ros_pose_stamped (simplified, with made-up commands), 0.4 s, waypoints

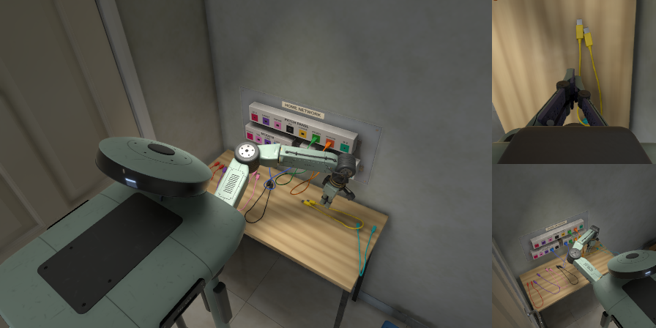R 749 -170 93, 3 24 -97, 99 -13 0, 0. Base. Camera -167 -499 1123, 59 48 -65, 59 -81 -6
pose: {position: {x: 0.7488, y: -0.1705, z: 0.0934}, orientation: {x: -0.746, y: -0.655, z: -0.091, w: 0.079}}
gripper: {position: 0.0000}
base: {forward: 0.0000, left: 0.0000, turn_left: 0.000}

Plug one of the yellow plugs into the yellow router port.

pose: {position: {x: 0.7671, y: -0.1058, z: 0.0647}, orientation: {x: -0.739, y: -0.661, z: -0.099, w: 0.091}}
base: {forward: 0.0001, left: 0.0000, turn_left: 0.000}
